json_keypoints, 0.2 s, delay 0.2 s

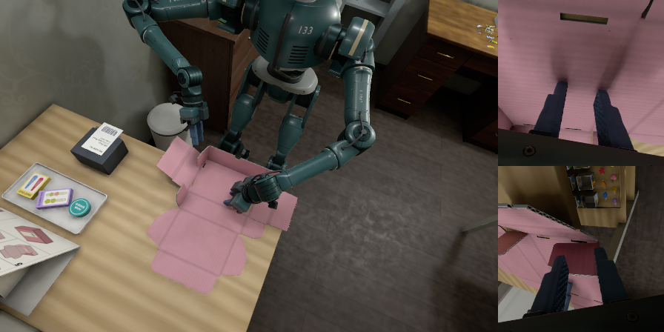R 461 -130 879, 44 34 -83, -88 -4 -48, 29. L 579 63 820, 1 -49 -87, 100 -6 4, 30. Base. Camera 900 180 1632, -49 -12 -86, -43 90 12
{"right": {"points": [409.2, -171.6, 978.8, 483.0, -129.5, 890.6, 439.9, -131.3, 867.3]}, "left": {"points": [578.2, 122.0, 924.3, 604.1, 61.4, 821.1, 554.5, 64.4, 818.8]}, "base": [0.0, 0.0, 0.000]}

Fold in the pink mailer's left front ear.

{"right": {"points": [467.2, -119.9, 1012.1, 530.7, -89.7, 905.1, 442.4, -89.7, 890.1]}, "left": {"points": [537.2, 140.7, 984.9, 545.9, 86.3, 877.8, 528.9, 96.5, 873.2]}, "base": [0.2, 0.2, 0.001]}
